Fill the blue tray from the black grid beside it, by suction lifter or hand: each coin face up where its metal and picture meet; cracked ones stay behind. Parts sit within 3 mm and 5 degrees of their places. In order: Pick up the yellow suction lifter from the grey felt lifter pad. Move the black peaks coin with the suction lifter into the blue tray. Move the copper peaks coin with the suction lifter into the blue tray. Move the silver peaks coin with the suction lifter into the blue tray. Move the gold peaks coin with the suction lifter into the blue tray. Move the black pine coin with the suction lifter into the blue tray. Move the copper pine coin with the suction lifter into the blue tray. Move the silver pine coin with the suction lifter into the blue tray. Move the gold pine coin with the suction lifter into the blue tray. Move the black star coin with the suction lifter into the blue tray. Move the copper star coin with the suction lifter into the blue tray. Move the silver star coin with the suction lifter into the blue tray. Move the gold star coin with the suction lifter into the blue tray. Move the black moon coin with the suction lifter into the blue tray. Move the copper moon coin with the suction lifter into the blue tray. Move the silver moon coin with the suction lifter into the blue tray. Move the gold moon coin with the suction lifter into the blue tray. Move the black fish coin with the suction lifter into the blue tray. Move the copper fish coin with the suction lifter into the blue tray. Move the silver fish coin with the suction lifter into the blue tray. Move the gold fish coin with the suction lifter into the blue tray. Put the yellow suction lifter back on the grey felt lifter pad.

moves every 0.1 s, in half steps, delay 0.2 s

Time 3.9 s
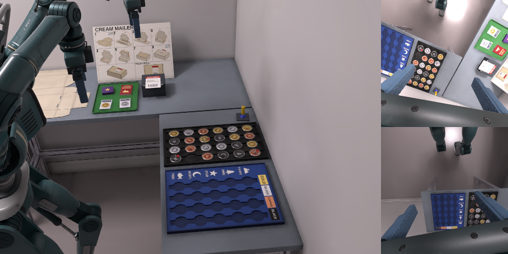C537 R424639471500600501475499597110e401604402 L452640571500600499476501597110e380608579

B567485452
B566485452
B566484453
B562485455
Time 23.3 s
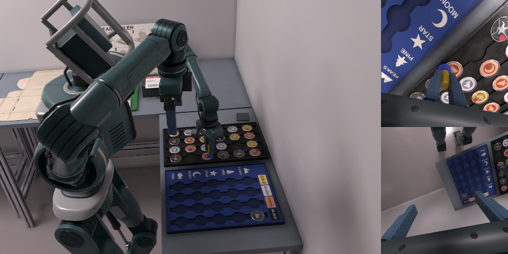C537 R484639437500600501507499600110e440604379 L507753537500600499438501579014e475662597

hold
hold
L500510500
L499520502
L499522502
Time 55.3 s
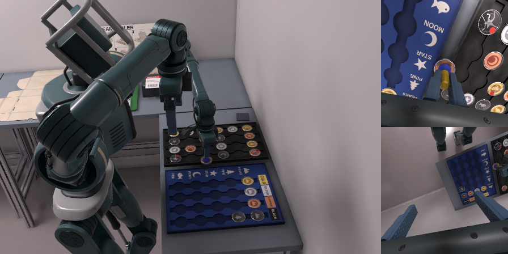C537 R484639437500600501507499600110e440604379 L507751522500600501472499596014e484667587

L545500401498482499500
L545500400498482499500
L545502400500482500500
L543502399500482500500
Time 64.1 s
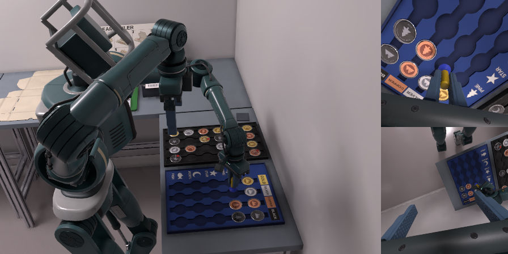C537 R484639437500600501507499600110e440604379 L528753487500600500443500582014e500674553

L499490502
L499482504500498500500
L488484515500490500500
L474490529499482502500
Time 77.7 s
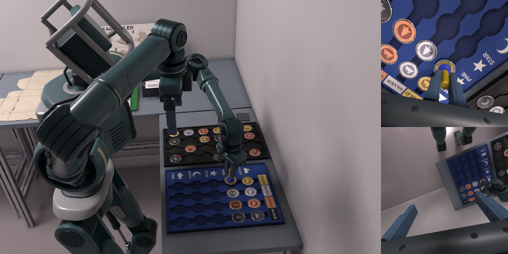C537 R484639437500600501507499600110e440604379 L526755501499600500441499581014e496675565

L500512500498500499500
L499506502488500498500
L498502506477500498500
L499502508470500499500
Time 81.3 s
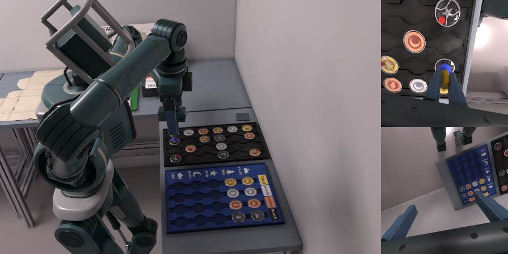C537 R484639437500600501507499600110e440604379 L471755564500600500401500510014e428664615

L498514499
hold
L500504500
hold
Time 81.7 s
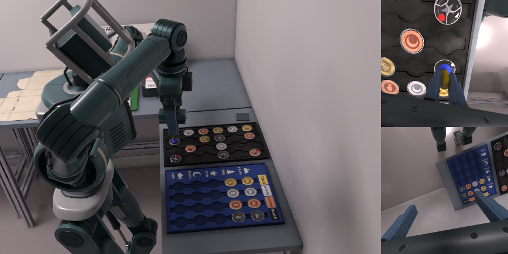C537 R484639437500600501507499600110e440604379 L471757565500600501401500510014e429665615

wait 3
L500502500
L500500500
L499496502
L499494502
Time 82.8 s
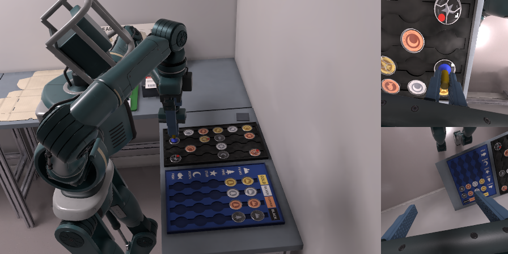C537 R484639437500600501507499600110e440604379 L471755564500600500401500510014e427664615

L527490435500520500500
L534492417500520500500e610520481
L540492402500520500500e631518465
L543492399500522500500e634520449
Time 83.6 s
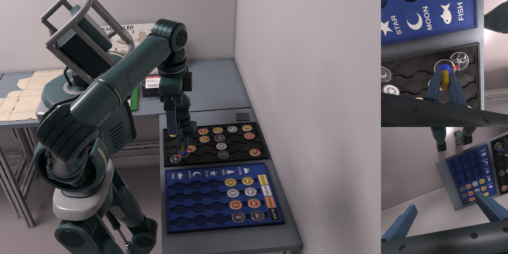C537 R484639437500600501507499600110e440604379 L484752533500600501407500536014e470672600

L542498396500522500500
L541498394498522499500
L542498398498520499500
L542498396500520500500
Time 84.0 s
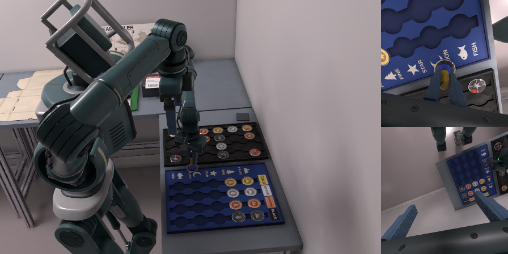C537 R484639437500600501507499600110e440604379 L492751511500600501413499550014e488675580

L542498396500522500500
L540500397498522499500
L540502397498522499500
L542502398500522500500
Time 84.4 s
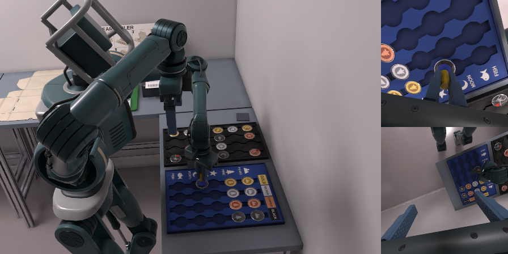C537 R484639437500600501507499600110e440604379 L502751486500600500423499564014e498677559

L540504402500520500500
L538504407498520499500
L531506426498520499500
L522506449498516499500
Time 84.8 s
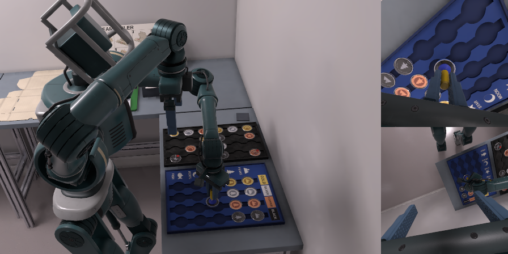C537 R484639437500600501507499600110e440604379 L510752467499600501433499574014e501679537

L513506473499510497500
hold
hold
hold
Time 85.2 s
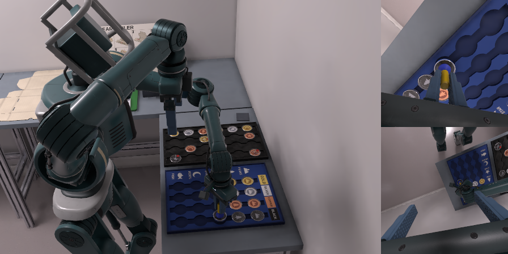C537 R484639437500600501507499600110e440604379 L514753458500600500441500580014e500680530

hold
L497508501
L495516502
L497520503
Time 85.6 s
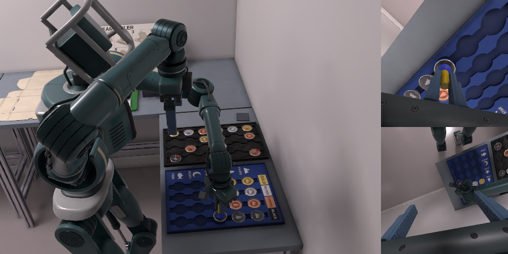C537 R484639437500600501507499600110e440604379 L514753458500600500441500580014e500680530

L500516500
L500514500
L500510500
L501506503489500500500
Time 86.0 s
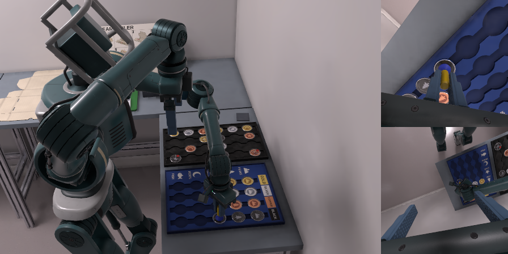C537 R484639437500600501507499600110e440604379 L513757458500600500441500580014e500682530

L500502504477500500500
L501502509471500497500
L498502510471500497500
L497504507481500499500
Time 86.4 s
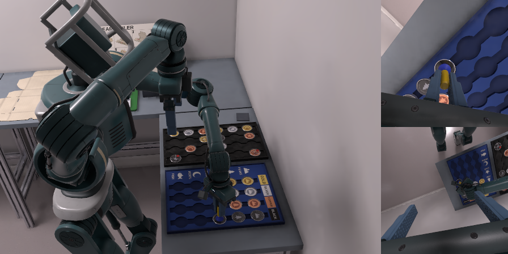C537 R484639437500600501507499600110e440604379 L513757459501599486441512580014e500683538

hold
hold
L500504500
L500502500
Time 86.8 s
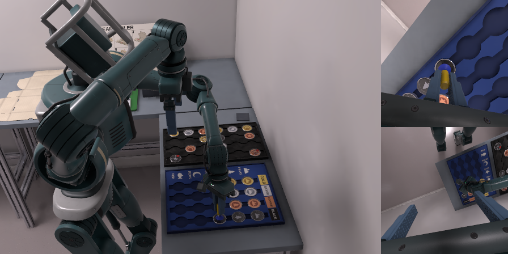C537 R484639437500600501507499600110e440604379 L513757460502598478441519578014e499685544

L500496500
L500488504
L505484519500504500500
L514486542503510499500
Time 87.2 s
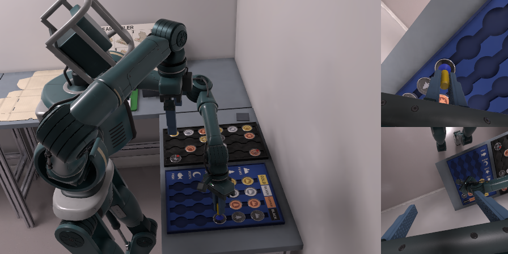C537 R484639437500600501507499600110e440604379 L513756460502598478441519578014e499684544

L525490570504512500500
L532494590506512500500
L536496602506514500500
L536494606507514498500
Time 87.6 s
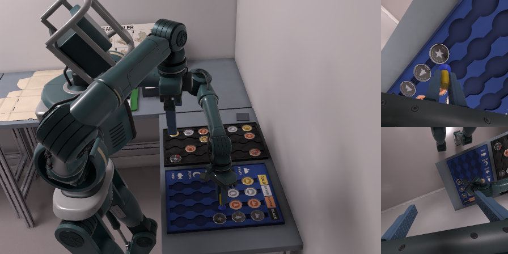C537 R484639437500600501507499600110e440604379 L518754473501598480447517583014e498681555

L538496607507514498500
L538496607506514500500e481476559
L538498607506514500500e478478558
L538496607507512498500
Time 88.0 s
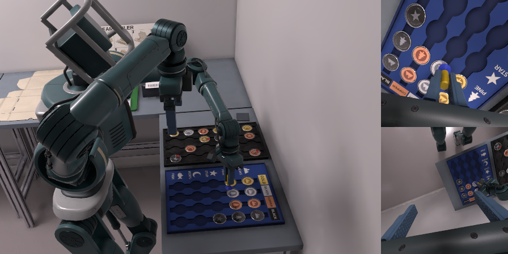C537 R484639437500600501507499600110e440604379 L526753496500599485456514589014e494677569

L537498609507512498500
L539498610506514500500
L540500608506514500500
L538500607507514498500
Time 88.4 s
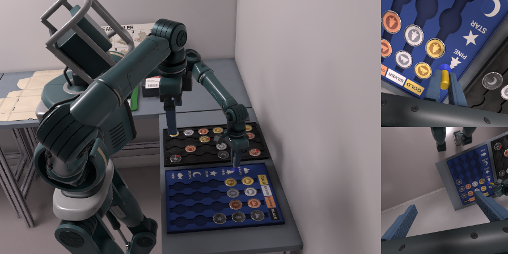C537 R484639437500600501507499600110e440604379 L535752522499599489466510594014e488674580

L538500607507512498500
L538500607507512498500
L539502610507514498500
L540502608507514498500
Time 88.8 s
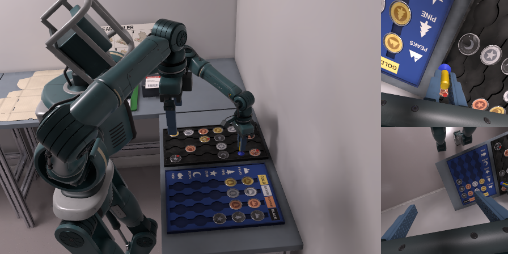C537 R484639437500600501507499600110e440604379 L543752545499600494476506597014e484674586

L538504602506514500500
L534504595506514500500
L526506577507512498500
L520506555505510498500
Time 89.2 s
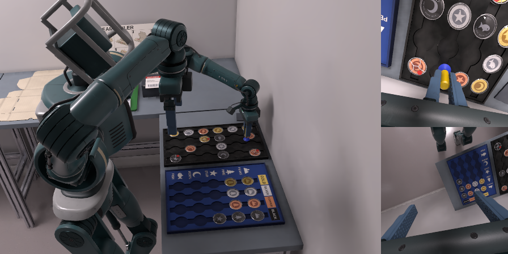C537 R484639437500600501507499600110e440604379 L550753564499600498484502599014e483674588

L510504530
hold
hold
hold
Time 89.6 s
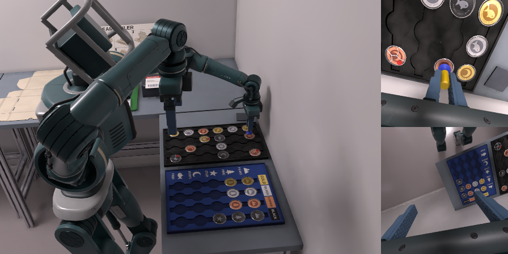C537 R484639437500600501507499600110e440604379 L553754571500600500489500599014e483675587

L504512500
L507522498
L505524498
L501516498
hold
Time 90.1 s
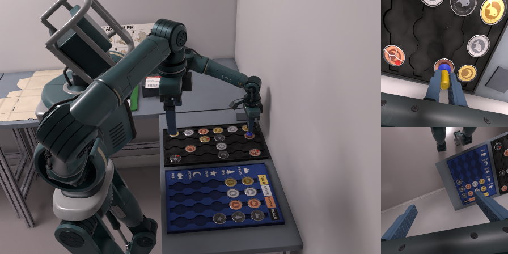C537 R484639437500600501507499600110e440604379 L554757571500600500489500599014e484677586

hold
hold
L500502500
L500500500
L500496500
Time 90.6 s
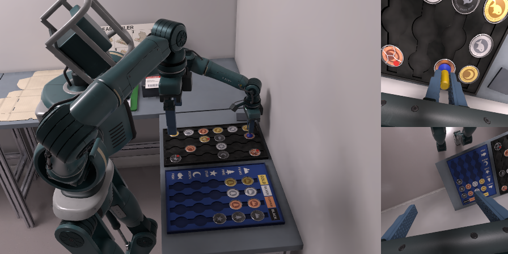C537 R484639437500600501507499600110e440604379 L554757571500600500489500599014e484677586

L500492500
L500486500
L499482497
L492482482500492500500e497482507
L484486464500484500500
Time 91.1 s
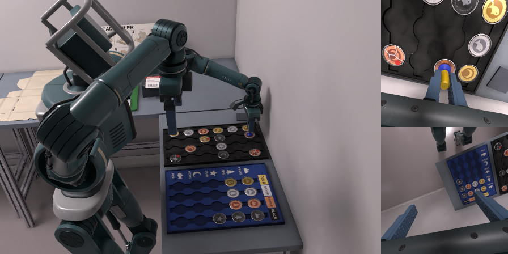C537 R484639437500600501507499600110e440604379 L553755571500600500489500599014e484676586

L474490440500478500500
L468492423500476500500
L462494410500474500500
L460494403500474500500
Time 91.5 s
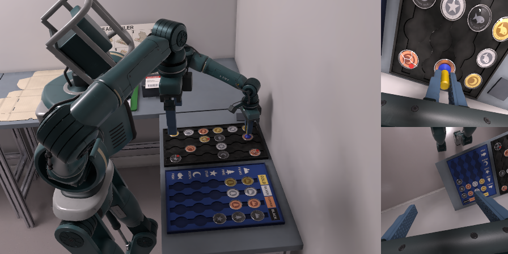C537 R484639437500600501507499600110e440605379 L549753559500600500475500597014e483673588

L460494403500474500500
L461496406500474500500
L460496405500472500500
L460498405498472499500
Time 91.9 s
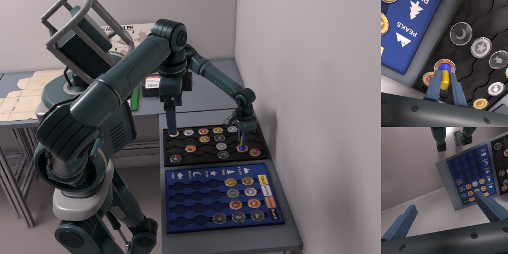C537 R484639437500600501507499600110e440605379 L540752539500600501457499590014e485672585

L460498403498474499500e525502463
L460498403500474500500e527500457
L460498403500474500500e530500450
L461500406498474499500e526510450
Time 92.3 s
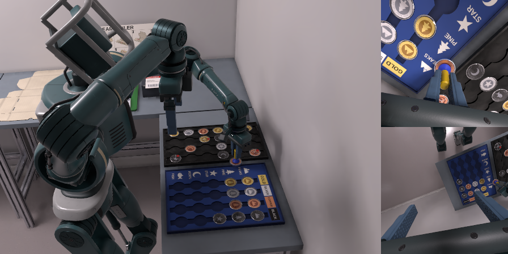C537 R484639437500600501507499600110e440604379 L531751518500600501440500580014e491673577

L461500406498474499500e526508444
L458502404497474501500e525514437
L460502405500474500500e524512432
L461504406500474500500
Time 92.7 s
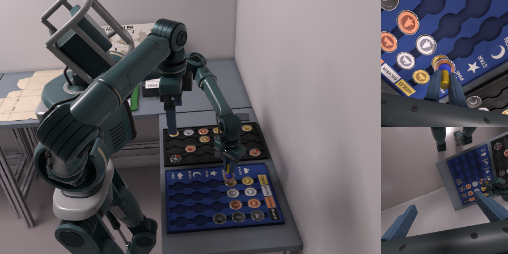C537 R484639437500600501507499600110e440604379 L523751498500600500426500567014e496675565

L463504408498474499500
L464504415498474499500
L469506430498476499500
L479506449500478500500
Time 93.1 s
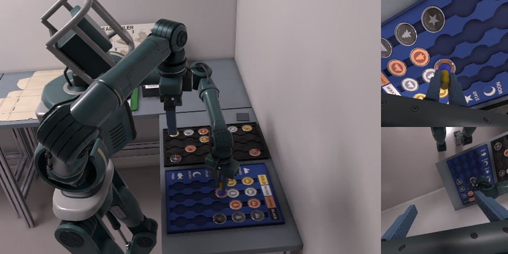C537 R484639437500600501507499600110e440604379 L514752477500600500413500550014e500678550

L489504474
hold
hold
hold
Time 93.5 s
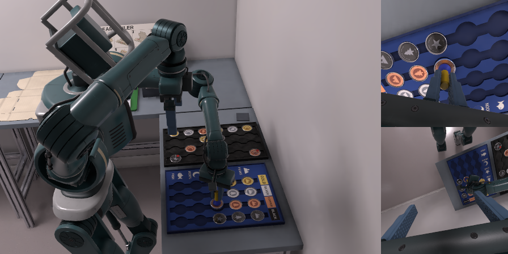C537 R484639437500600501507499600110e440604379 L512753472500600500410500543014e501679544

hold
L502508501
L504518501
L502520501
L500516500
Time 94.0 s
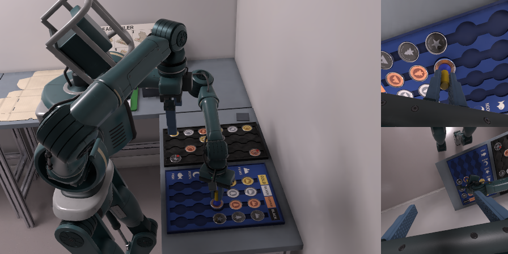C537 R484639437500600501507499600110e440604379 L512755472500600501410500543014e500680544

L501512498
L500510500498498499500
L501504503487498499500
L500502506477500498500
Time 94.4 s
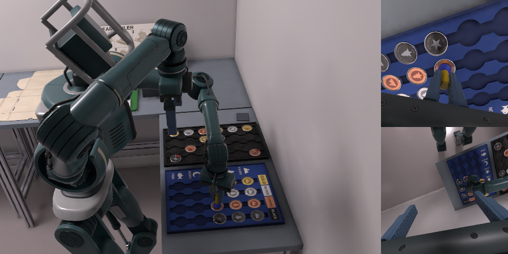C537 R484639437500600501507499600110e440604379 L512757472500600500410500543014e500682544

L499502508471500497500
L498502510470500499500
L498502506480500501500
L499502504
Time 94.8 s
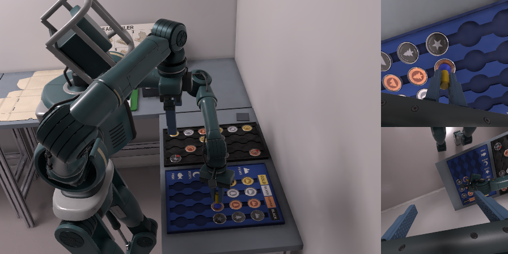C537 R484639437500600501507499600110e440604379 L512757473502598481409510541014e498684556

hold
L499504502500500500500
hold
L499502502
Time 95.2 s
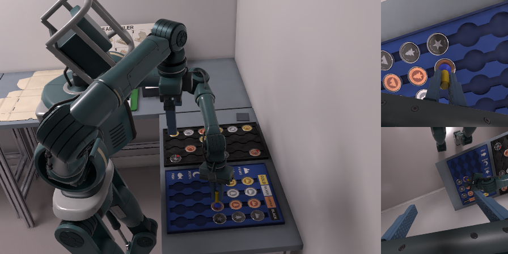C537 R484639437500600501507499600110e440604379 L512757474502598478409511541014e497684558

L499494502
L499488504500502500500
L501484520503512499500
L504486545505522498500
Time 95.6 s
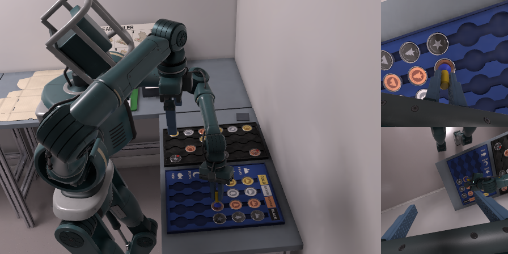C537 R484639437500600501507499600110e440604379 L512756474502597478410511541014e497684558

L509490572507528498500
L511492592507530498500
L513494606510532497500
L513494610510532497500
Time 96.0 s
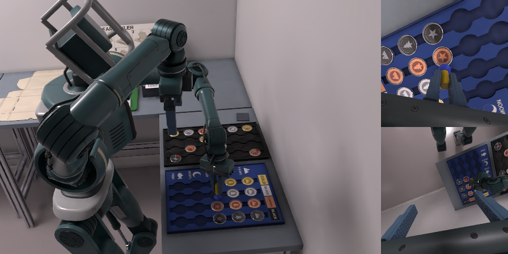C537 R484639437500600501507499600110e440604379 L513754485500598481418511556015e494680568

L512496612510532497500
L512498612510532497500e463472563
L512498612510534497500
L514498613507534498500
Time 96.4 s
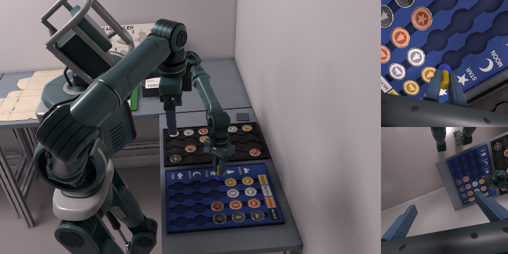C537 R484639437500600501507499600110e440604379 L516752509499599487433509574015e486675583

L514502613507532498500
L515502611510532497500
L514504608510532497500
L512504601510532497500
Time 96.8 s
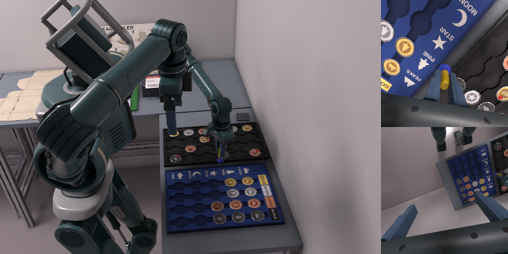C537 R484639437500600501507499600110e440604379 L519752532498600493453506588015e477671595

L509506581508530497500
L508508557507526498500
L505506532504516500500
hold
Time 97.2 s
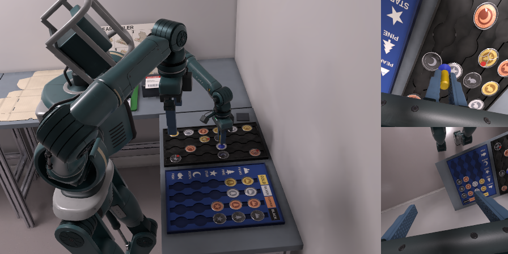C537 R484639437500600501507499600110e440604379 L522754553500600499476501597015e470670600

hold
hold
hold
L498510499
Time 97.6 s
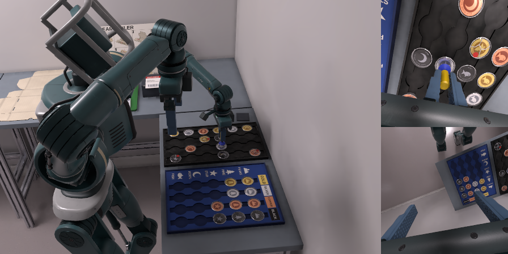C537 R484639437500600501507499600110e440604379 L522754554500600500479500598015e469670600

L497520501
L497522501
L500514500
L500506500
hold
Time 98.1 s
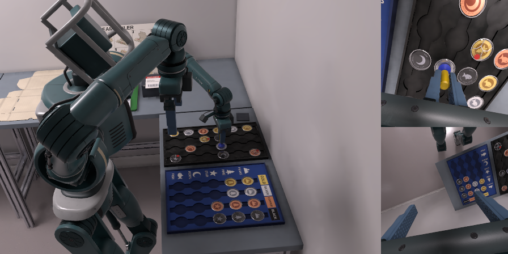C537 R484639437500600501507499600110e440604379 L521757554499600500479500598015e470672600

hold
L500502500
L500500500
L500496500
L500494500
L500486500
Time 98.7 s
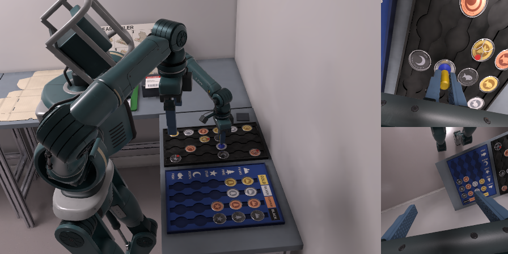C537 R484639437500600501507499600110e440604379 L521757554499600500479500598015e470672600

L499482497
L498482482500496500500
L495486464500490500500e514492491
L492488439500486500500e530494477
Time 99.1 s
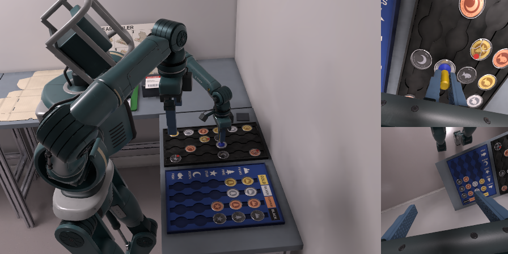C537 R484639437500600501507499600110e440604379 L521754552500600500477500597015e470671600

L488490420500486500500
L485492411500486500500
L484494408500486500500
L486494404498486499500
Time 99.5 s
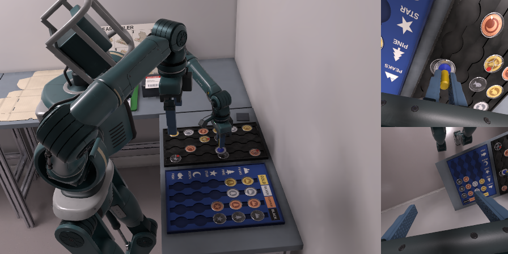C537 R484639437500600501507499600110e440604379 L519752538500600500468500595015e477671594

L486496402498486499500
L486498404500486500500
L486498404500484500500
L486500404498484499500e543510429
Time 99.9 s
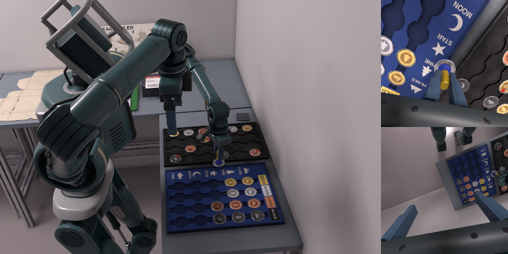C537 R484639437500600501507499600110e440604379 L515751515500600500457500590015e487673583

L486502404498486499500e540510425
L484504408500486500500e536510424
L486504415500486500500
L490506432498486499500
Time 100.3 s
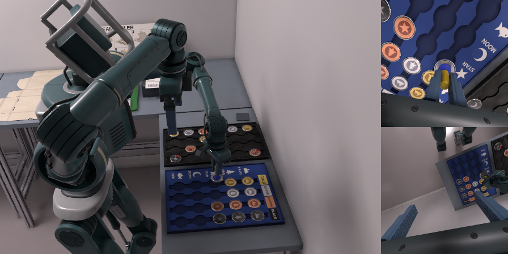C537 R484639437500600501507499600110e440604379 L512752497500600500448500585015e495676567

L494508450498488499500
L497506475
hold
L500500500
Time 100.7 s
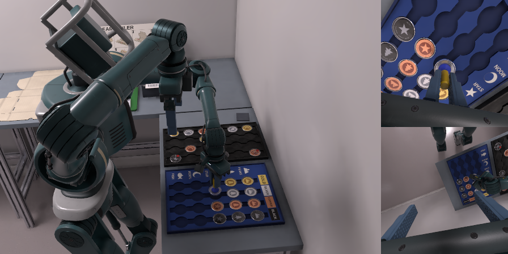C537 R484639437500600501507499600110e440604379 L511753486500600500441500581015e498678558

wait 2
L501508498
L503516499
L502520501
L500516500
